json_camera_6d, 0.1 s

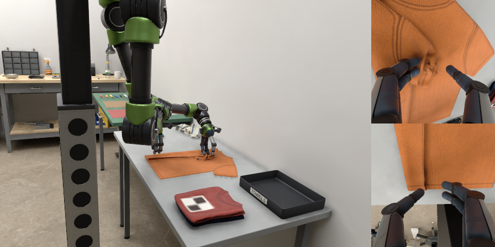R -149 124 1381, -6 95 30, 44 30 -85, 34, tips 0 -26 145, 12 25 147, -12 25 146. L 124 154 1471, 8 100 -2, 40 -5 -91, 51, tips 0 35 145, 12 -34 147, -12 -34 147. Base. Camera 1372, 5 -96 -27
{"right": {"position": [-0.149, 0.124, 1.381], "rotation": [0.898, -0.078, 0.434, 0.436, 0.296, -0.850], "gripper": 0.034, "thumb": [0.000, -0.026, 0.145], "index": [0.012, 0.025, 0.147], "middle": [-0.012, 0.025, 0.146]}, "left": {"position": [0.124, 0.154, 1.471], "rotation": [0.911, -0.068, 0.406, 0.403, -0.047, -0.914], "gripper": 0.051, "thumb": [0.000, 0.035, 0.145], "index": [0.012, -0.034, 0.147], "middle": [-0.012, -0.034, 0.147]}, "base": [0.000, 0.000, 0.000]}

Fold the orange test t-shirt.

{"right": {"position": [-0.149, 0.124, 1.381], "rotation": [0.898, -0.078, 0.434, 0.436, 0.296, -0.850], "gripper": 0.034, "thumb": [0.000, -0.026, 0.145], "index": [0.012, 0.025, 0.147], "middle": [-0.012, 0.025, 0.146]}, "left": {"position": [0.119, 0.150, 1.483], "rotation": [0.912, -0.068, 0.405, 0.403, -0.046, -0.914], "gripper": 0.051, "thumb": [0.000, 0.035, 0.146], "index": [0.012, -0.034, 0.147], "middle": [-0.012, -0.034, 0.147]}, "base": [0.000, 0.000, 0.000]}
